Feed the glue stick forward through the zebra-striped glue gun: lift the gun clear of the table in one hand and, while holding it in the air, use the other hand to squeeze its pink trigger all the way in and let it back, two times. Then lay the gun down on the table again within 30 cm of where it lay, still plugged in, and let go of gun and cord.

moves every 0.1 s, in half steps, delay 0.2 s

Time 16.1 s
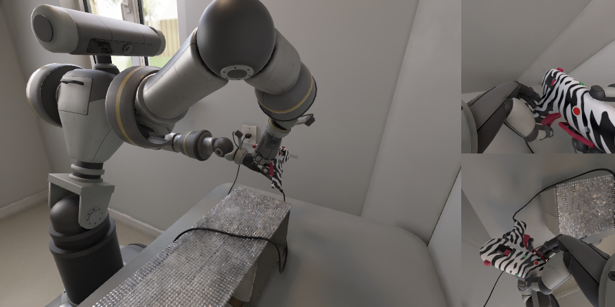C522 R524566415483544588478585453034t512515604i517562605m503562605r490555601l477559592e499494326 L533584417549517415419473448048t512494605i521434606m503433606r489440602l477443592e420576473

Lt499494500i500502500m500501500r500498500l500497500
Lt499496499i500499499m500498499r500494500l500494500
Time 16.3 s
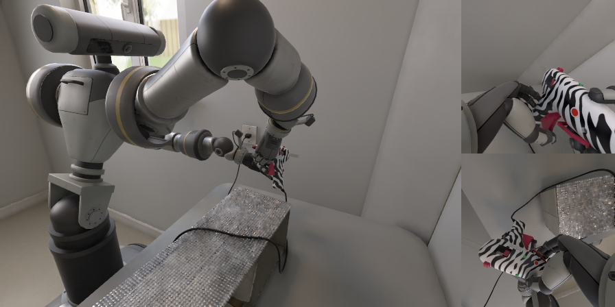C522 R524566415483544588478585453034t511515604i518562605m504562605r490556602l477559592e499494326 L533584417549517415419473448055t513498604i521432606m503431606r490439602l477442592e420576473

Rt499530490m501485495r500497499 Lt499497500i498496499m500495499r500490500l500490500
Lt499498500i498492499m500491499r500488500l500486500
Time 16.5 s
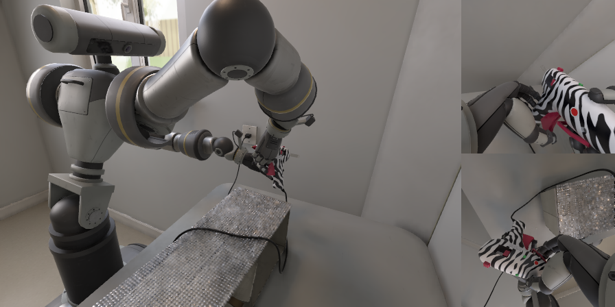C522 R524566415483544588478585453034t511515604i518562605m504562606r490556602l477559592e499494326 L533584417549517415419472448056t513499604i521431606m503430606r490438602l477440592e420576474

Lt498501500i497489499m501488499r500488500l500487499
Lt498503500i496487499m501488499r500490500l500489498
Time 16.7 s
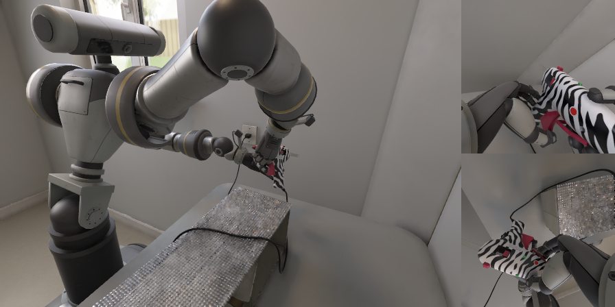C522 R524566415483544588478585453034t510516604i518562605m504562606r490556601l477559592e499494326 L532584417549517414419472448059t514499604i521427605m503426605r490431602l477434592e420576474

Rt502529490i499487497 Lt499504500i498495500m500495500
Li499501501m500501501l500495498
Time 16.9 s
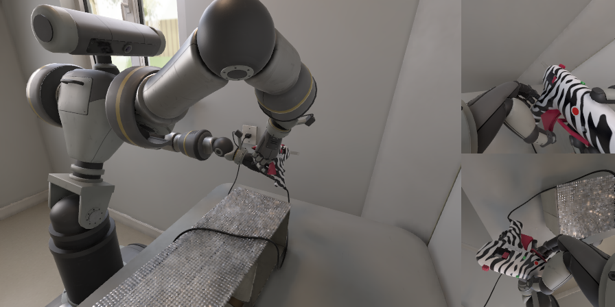C522 R524566415483544588479586453033t509516604i518561605m504562606r490555601l477559592e499494326 L532585417549517414419472448066t513499604i519420605m503419605r490424602l477425591e420576474

Lm500504501
Rt503530490 Lm500504500
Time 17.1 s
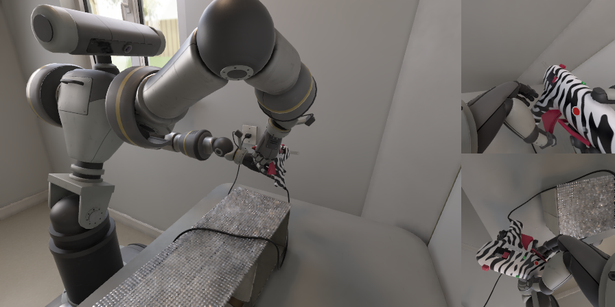C522 R524566415483544588479586453033t509515604i518561605m504562606r490555601l477559592e499494326 L532585417549517414419472448073t512501604i517416605m504415605r490420602l477420590e420576474

Lm500502500
hold
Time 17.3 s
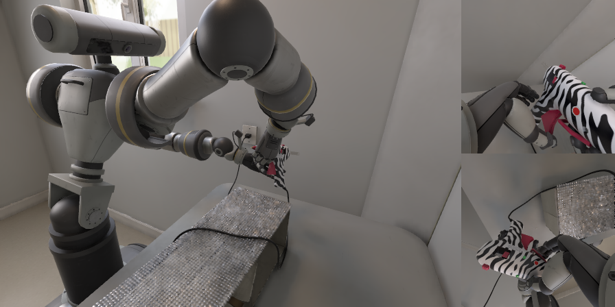C522 R524566415483544588479586453033t510515604i518561605m504562606r490555601l477559592e498494326 L532585417549517414419472448071t512502604i517419605m504418605r490419602l477420590e420576474

hold
Lt501496500i500501499m500502500r500502500l500502501
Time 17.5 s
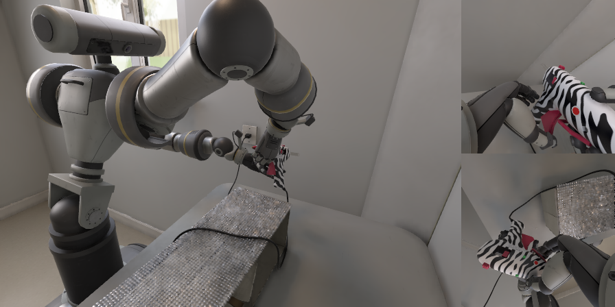C522 R524566415483544588479586453034t511515604i518561605m504562606r490555601l477559592e498494326 L532585417549517414419472448071t512502604i517419606m504419605r490419602l477420590e420576474

Rt503530490 Lt501493501i500504500m500505500r500505500l500505502
Lt501493500i500504500m500505500
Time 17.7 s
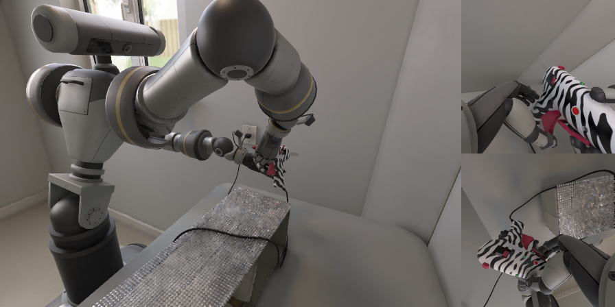C522 R524566415483544588479586453034t511515604i518561605m504562606r490555601l477559592e498494326 L532585417549517414419472448070t512502604i517419606m504419605r490419602l477420590e420576474

Lt500498500i500506500m500505500r500505500l500505501
Lm500505500r500505500l500505501
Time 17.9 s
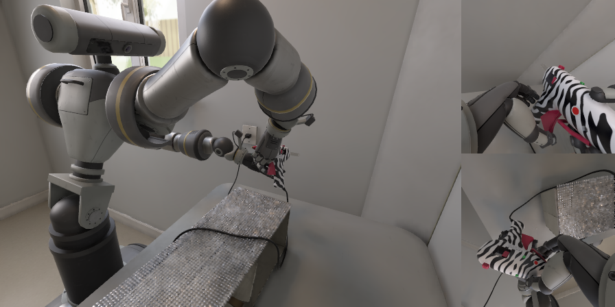C522 R524566415483544588479586453034t511515604i518561605m505562606r490555601l477559592e498494326 L532584417549517414419472448065t512499604i517421605m504422605r490422602l477423591e420576474

Li500505500m500505500r500505500l500505500
Li500505500m500505500r500505500l500504500
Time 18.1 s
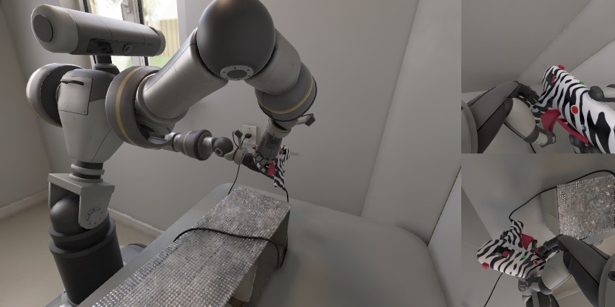C522 R524566415483544588479586453034t511515604i518561605m505562606r490555601l477559592e498494326 L532584417549517414419472448061t513499604i517425605m504424605r490425602l477426592e420576474

Li500505500m500499500r500505500l500504500
Lt501487501m500502500l500501500
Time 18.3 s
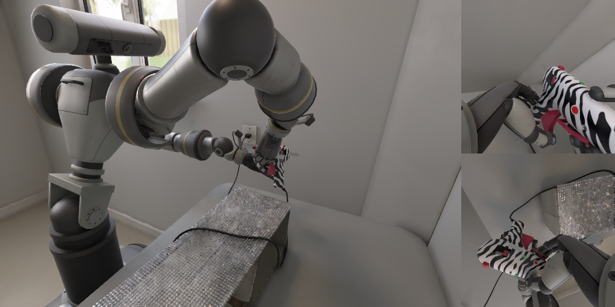C522 R524566415483544588479586453034t512515604i518561605m505562606r490555601l477559592e498494326 L532585417549517414419472448060t512500604i517427605m504427605r490428602l477429592e420576474

Rt503530490m499485495 Lt502469497i500513499m500507499
Lt503453489i500522497m500512498
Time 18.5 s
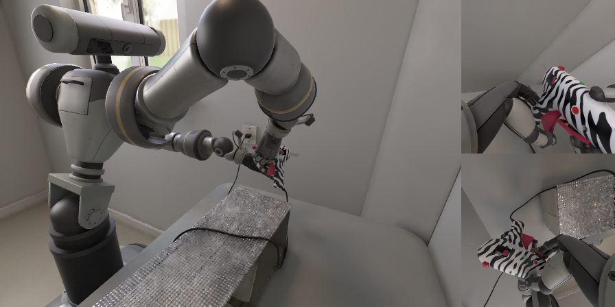C522 R524566415483544588479586453034t512515604i518561605m505562606r490555601l477559592e498494326 L532585417549517414419472448060t512500604i517428605m504427605r490431602l477431592e420576474

Lt504454487i500525496m500514498
Lt506460484i499531492m500520496r500501500
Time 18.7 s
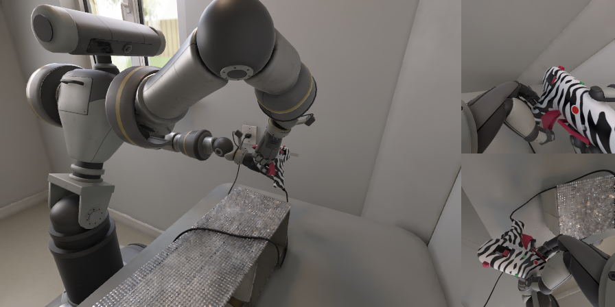C522 R524566415483544588479586453033t512515604i518561605m504562605r490554601l477559592e498494326 L532585417549517414419472448049t512491605i517429605m504428605r490432602l477431592e420576474

Lt507462484i499532491m500521495r500504500l500504500
Lt507461483i499532491m501521495r500508500l500507500
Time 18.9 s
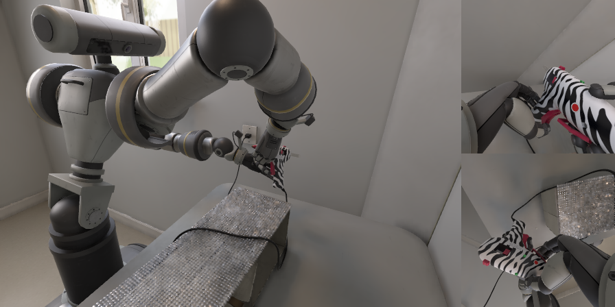C522 R524566415483544588479586453033t513515604i517561605m503561605r490554601l477559592e498494326 L533585417549517415419472448040t511483604i518431605m503430605r490432602l477431592e420576473

R500500498 Lm501520495r500508500l500508500
Rm501487496r501500500 Lm501519495
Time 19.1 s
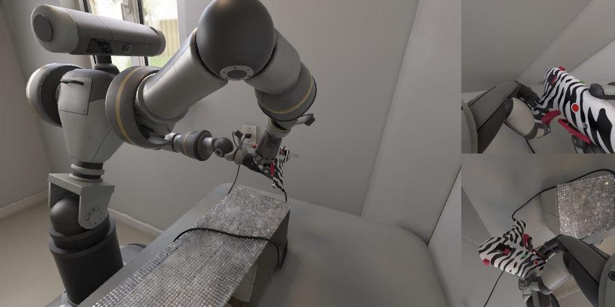C522 R524566415483544588479586453033t513515604i517561605m503561605r490554601l477559592e498494326 L533585417549518415419472448040t510485605i518433605m503432605r490434602l477433592e420576473

Lt505469490i499522495m500513497r500501500l500501500
Lt501490498i500506499m500504499r500498500l500498500
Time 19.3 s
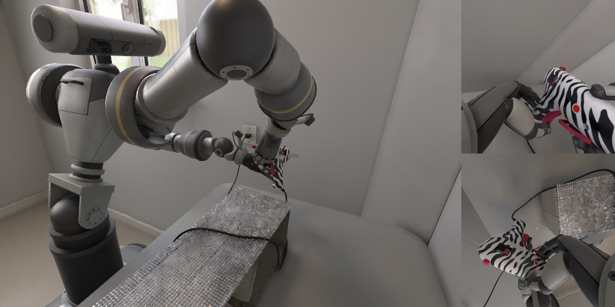C522 R524566415483544588479586453033t513515604i517561605m503561605r490554601l477559592e498494326 L533585417549518415419472448040t511485605i518433605m503432605r490440602l477438592e420576473

Lt500501500i500499500m500499500r500496500l500496500
Rr500498499 Lr500496500
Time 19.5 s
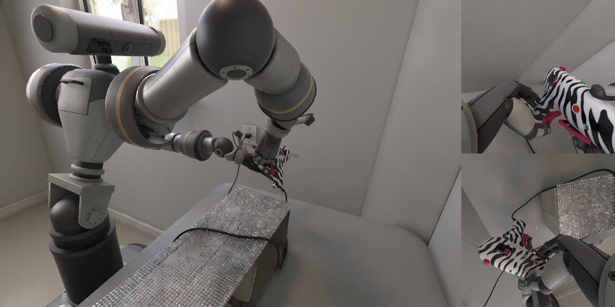C522 R524566415483544588479586453033t513515604i517561605m503561605r490554601l477559592e498494326 L533585417549518415419472448040t510485605i518433605m503432605r490441602l477439592e420576473

Lt501498500i500501500m500499500r500497500l500497500
Lt500494500i500502500r500498500l500498500
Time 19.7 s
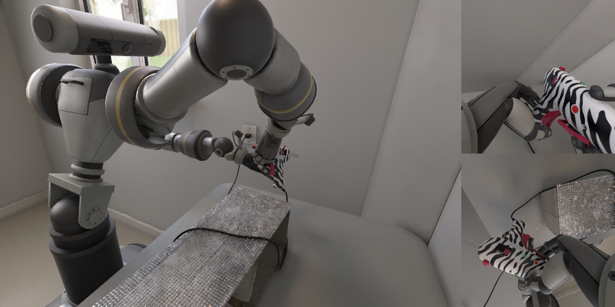C522 R524566415483544588479586453033t513515604i517561605m503561605r491555601l477559592e498494326 L533584417549517415419472448049t510492605i518429605m503430606r490438602l477437592e420576473

Lt500495500i500499500m500498500r500496500l500496500
Lt501498500i500496500m501494500r500492500l500495500
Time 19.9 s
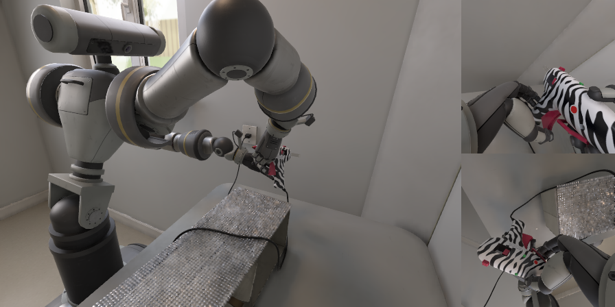C522 R524566415483544588479586453033t513515604i518561605m504561605r490554601l477559592e498494326 L532584417549517414419472448053t510495605i518428605m503429606r490436602l477435592e420576474

Lt502502500i500492500m501490500r500489500l500491500
Lt502504499i499489499m501488499r500488500l500491499
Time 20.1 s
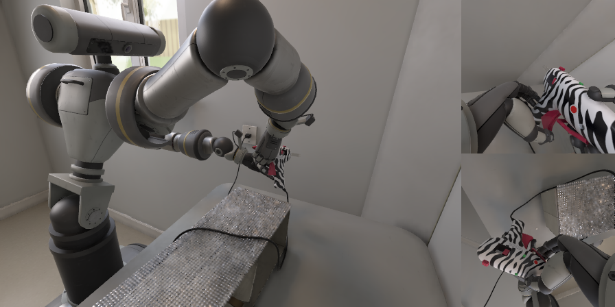C522 R524566415483544588479586453033t513515604i518561605m504561605r490554601l477559592e498494326 L532584417549517414419472448055t511495605i518427605m503428606r490434602l477433592e420576474

Lt502506500i499490500r500490500l500491498
Lt502505500i500496500m500496500l500493497
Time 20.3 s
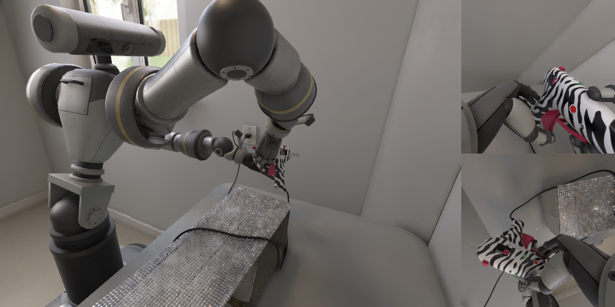C522 R524566415483544588479586453033t513515604i518561605m504561605r490554601l477559592e498494326 L532584417549517414419472448064t512498604i518422606m504421606r490427602l477427592e420576474

L496498503i500501500m499500500
L487494517498502498500t500500501i500505500m500502500
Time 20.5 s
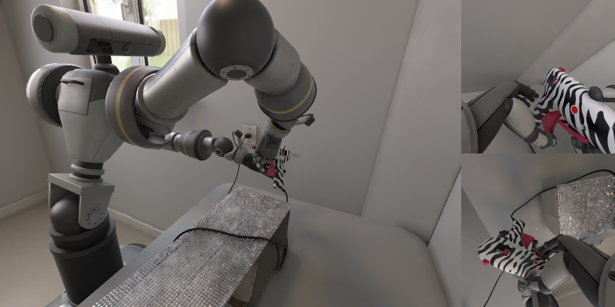C522 R524566415483544588479586453033t514515604i517562605m503561605r490554601l477559592e498494326 L532585417549517414419472448074t513502604i517414605m504416605r490421602l477422591e420576474

L476488535t499499500i500499499m500503500
L465484558500502500500t499498500m500503500
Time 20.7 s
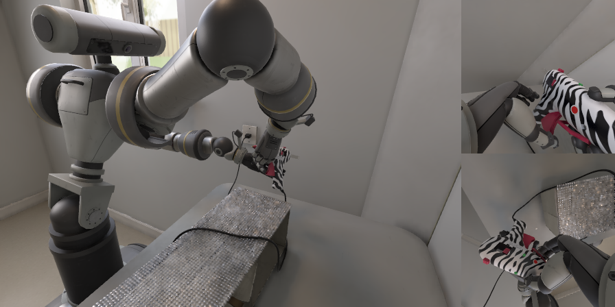C522 R524566415483544588479586453033t514515604i517562605m503561605r490554601l477559592e498494326 L532584418549517414419472448074t514504604i517419607m503416605r490419602l478421590e420576474

L457484570502502502500
R506500497 L463488562504500501500
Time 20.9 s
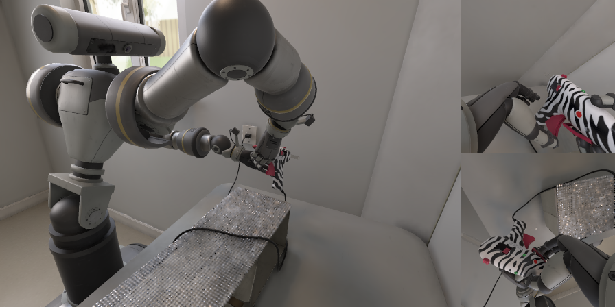C522 R524566415483544588479586453033t514515604i517562605m503561605r490554601l477559592e498494326 L529583422548516414418472449071t513503605i517421607m504417605r490419602l478421590e417575478

R513502491498502498500 L476492542e475474540
R525504481493502497500 L489496518e490480522
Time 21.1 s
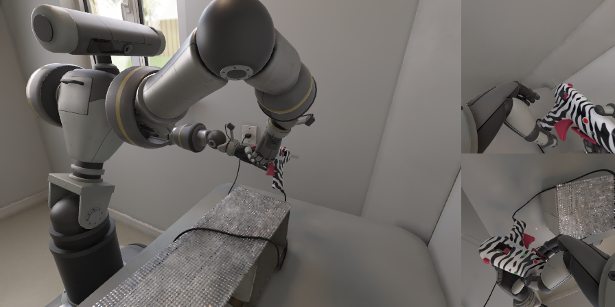C522 R524566415483544588479586453033t514515604i517562605m503561605r490554601l477559592e498494326 L524581431548518414418473449070t513502605i517420607m503419605r490419602l478421590e413572485

R537506470489502496500 Le497492507
R551510461487504494500
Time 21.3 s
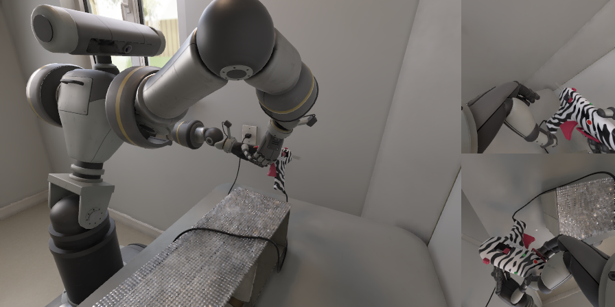C522 R526567413484545588479585452033t514515604i517562605m503561605r490554601l477559592e498494326 L522581434548519414419473448070t513502604i517420607m503419605r490419602l478421590e410570489

R564514453487506494500t499530490i500486497
R575520446484506493500 L500500500
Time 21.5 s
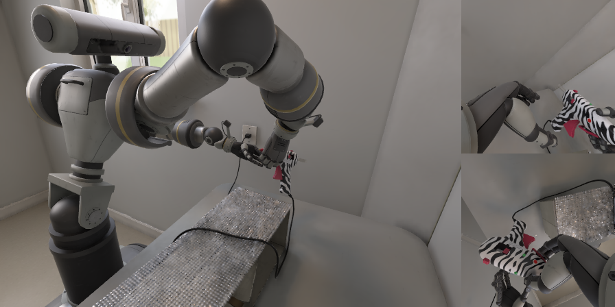C522 R530568410485550586479583448033t514515604i517562605m503561605r490554600l477559592e499494326 L522581434548518414419473449070t513502604i517420607m503419605r490419602l478421590e409569490

R580526441480506492500
R582530441478508492500
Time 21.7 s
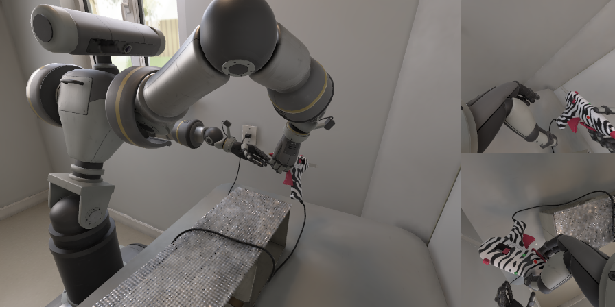C522 R538570404488554583480581445033t514515604i517562605m503561605r490554600l477559592e499493327 L522581434548518414419473449070t513502604i517420607m503419605r490419602l478421590e409569490

R582534441480508492500
R580540441480508492500
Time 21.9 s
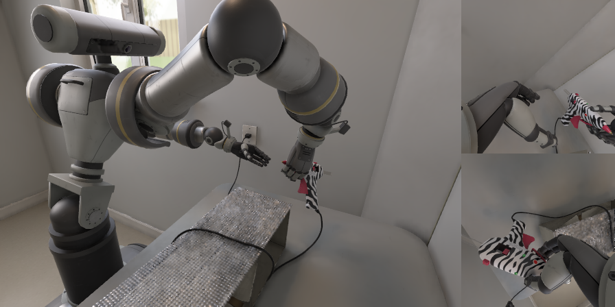C522 R547573397491561579480577439033t514515604i517562605m503561605r490554600l477559592e501493329 L522581434548518414419473449070t513502604i517420607m503419605r490419602l478421590e409569490

R576546442480508492500
R573554447480508492500
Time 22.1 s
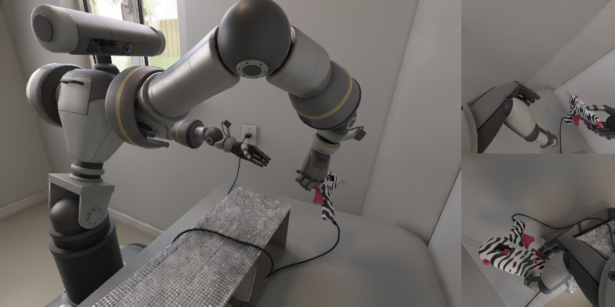C522 R556577391495567574481572434033t514515604i517562605m503561605r490554600l477559592e505494331 L522581434548518414419473449070t513502604i517420607m503419605r490419602l478421590e409569490

R570560450480506492500
R564566455480506492500
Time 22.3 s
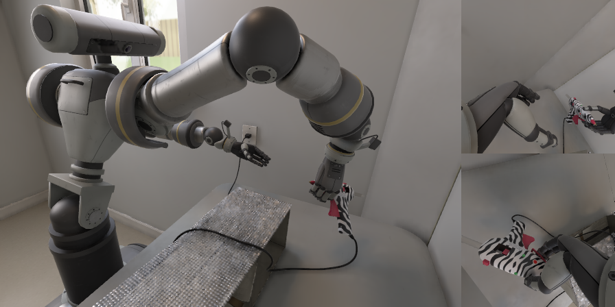C522 R564583384499572569480568429033t514515604i517562605m503561605r490554600l477559592e508496334 L522581434548518414419473449070t513502604i517420607m503419605r490419602l478421590e409569490

R555570461478508490500e538546525
R541566470473510489500
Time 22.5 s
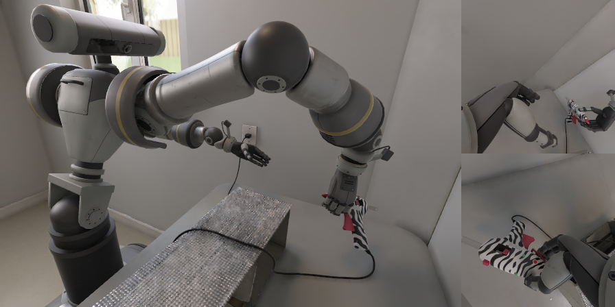C522 R569588380501576565480564426033t514515604i517562605m503561605r490554600l477559592e513500337 L522581434548518414419473449070t513502604i517420607m503419605r490419602l478421590e409569490

R529558480469512488500
R520550488467512488500
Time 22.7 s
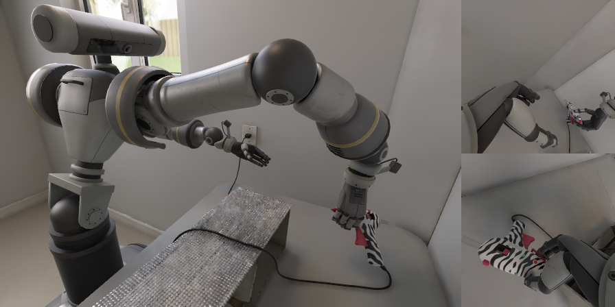C522 R577598374506582557480557420033t513515604i518562605m503561605r490554601l477559592e517505339 L522581434548518414419473449070t513502604i517420607m503419605r490419602l478421590e409569490

R515544493467512486500
R511542494465512487500
